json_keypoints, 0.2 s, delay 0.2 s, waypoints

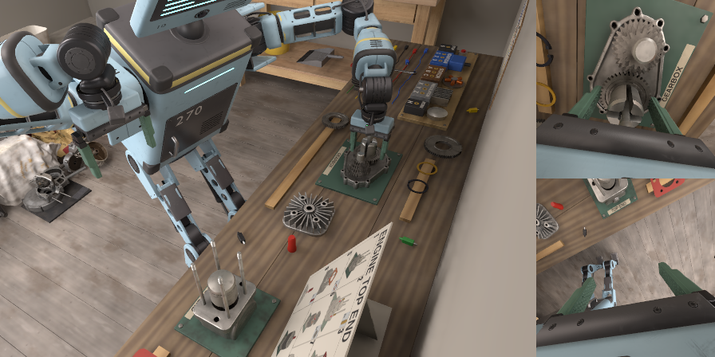R 319 -343 344, 0 0 -100, 0 -100 0, 110. L 498 295 59, 0 1 -100, -98 -22 0, 81. Base. Camera 943 -574 800, -53 52 -67, 73 68 -5
{"right": {"points": [318.9, -343.0, 464.4, 318.9, -278.0, 344.5, 318.9, -408.0, 344.4]}, "left": {"points": [498.0, 294.0, 179.0, 448.5, 284.0, 59.0, 547.1, 306.0, 59.0]}, "base": [0.0, 0.0, 0.000]}

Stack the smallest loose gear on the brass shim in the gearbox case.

{"right": {"points": [318.5, -343.1, 464.4, 318.6, -278.1, 344.5, 318.6, -408.1, 344.4]}, "left": {"points": [497.4, 293.0, 177.0, 441.1, 281.3, 57.5, 551.5, 305.9, 56.6]}, "base": [0.4, -0.3, 0.000]}
